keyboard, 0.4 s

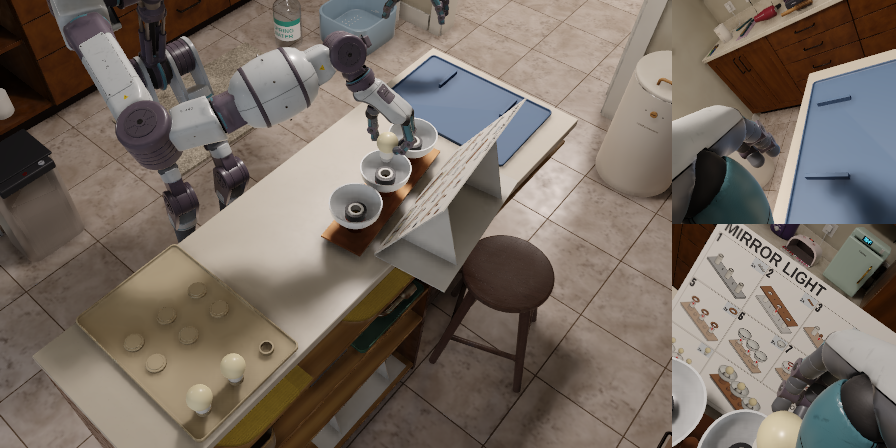R 123 1061 1117, -2 100 3, 87 3 -50, 42, tips 21 25 153, 33 87 155, 8 87 155. L 224 1072 1639, 0 100 0, -99 0 14, 119, tips 22 22 148, 30 -138 149, 6 -138 150. Camera 1267, 0 78 63, 100 0 0

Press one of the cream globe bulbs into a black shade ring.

R> d49 f4 w80 q7 x15
